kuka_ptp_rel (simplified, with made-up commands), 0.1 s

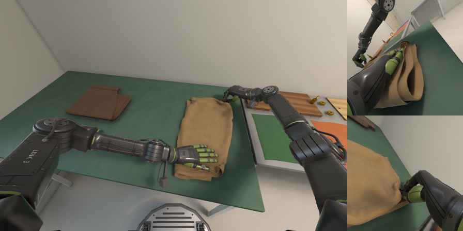R joints 56 36 -43 43 107 -50 -68, 680 -305 792, 29 25 -92, 69 61 39, 0, tips 13 39 125, 25 49 125, 5 53 126, -10 43 56, -22 42 51. L joints 69 26 -112 108 27 -15 37, 329 -94 719, 5 -32 -95, -12 94 -33, 30, tips 56 -104 74, 26 -144 97, 4 -154 101, -18 -145 97, -40 -123 85. Torso joints 341. Base. Head 0 48. Camera 102 -2 1308, 67 0 -75, 0 -100 0

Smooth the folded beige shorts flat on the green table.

L: PTP_REL {A1 -0.28, A2 0.44, A3 0.14, A4 0.57, A5 -0.30, A6 -0.29, A7 -0.07}
L: GRIP(28.5)
